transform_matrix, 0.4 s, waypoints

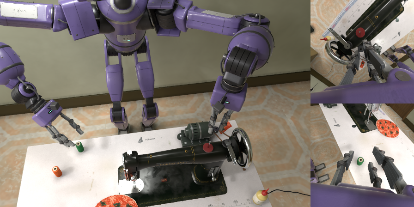R 506 -261 865, 44 58 -69, 79 -61 -1, 54. L 645 262 1049, 10 -8 -99, -50 -87 2, 16. Camera 1073 -16 1742, -61 10 -78, 15 99 0
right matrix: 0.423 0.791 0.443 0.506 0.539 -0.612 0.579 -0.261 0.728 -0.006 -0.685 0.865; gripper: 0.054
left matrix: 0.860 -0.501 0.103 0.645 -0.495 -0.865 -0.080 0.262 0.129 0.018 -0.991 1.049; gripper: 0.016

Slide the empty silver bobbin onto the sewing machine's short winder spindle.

right matrix: 0.423 0.791 0.442 0.506 0.539 -0.612 0.579 -0.261 0.729 -0.007 -0.685 0.865
left matrix: 0.894 -0.447 0.008 0.664 -0.447 -0.894 -0.005 0.293 0.009 0.001 -1.000 1.066; gripper: 0.008
